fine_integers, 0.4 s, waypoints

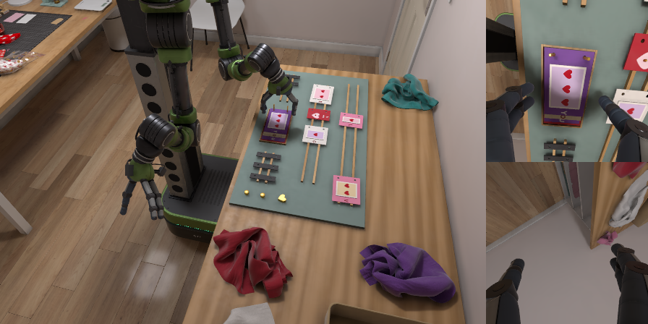R 119 -688 160, 16 -74 -65, 90 -16 41, 126, tips 0 -75 146, 12 74 147, -12 74 147. L 402 -79 81, 0 -1 -100, 100 2 0, 98, tips 0 57 146, 12 -57 146, -12 -57 147. Base. Camera 574 -1153 985, -20 64 -74, 97 25 -4
11916,-68755,15987,19015,13235,-4078,12610,0,-7484,14559,1151,7362,14675,-1152,7362,14675,40160,-7897,8100,21945,22383,-54,9766,0,5747,14576,1152,-5729,14643,-1151,-5727,14660,0,0,0

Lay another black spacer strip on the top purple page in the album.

11912,-68742,15993,19017,13236,-4077,12610,0,-7483,14560,1151,7360,14675,-1152,7360,14675,40143,-7915,9339,21968,22402,-56,9789,0,5776,14572,1151,-5746,14639,-1151,-5744,14657,0,0,0
